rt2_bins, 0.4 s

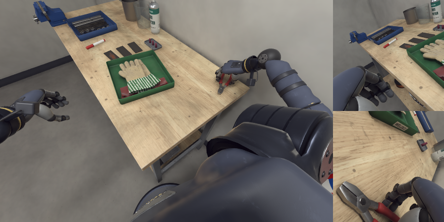R 356 -606 17, 13 -23 -96, 92 39 3, 45, tips 15 14 125, 24 74 126, 6 75 126, -10 40 66, -21 40 60. L 510 61 158, 14 -36 -92, -94 25 -24, 36, tips 15 -21 124, 21 -73 126, 4 -73 125, -13 -73 122, -28 -75 109. Camera 107 -43 526, 45 -34 -82, -61 -80 0

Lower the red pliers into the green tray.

0 128 128 128 128 128 128 183 131 160 118 127 121 124 127 116 123 128 128 126 128 128 126 128 128 128 128 128 128 158 128 128 128 128 128 128 128 128 128 128 128 128 128 128 128
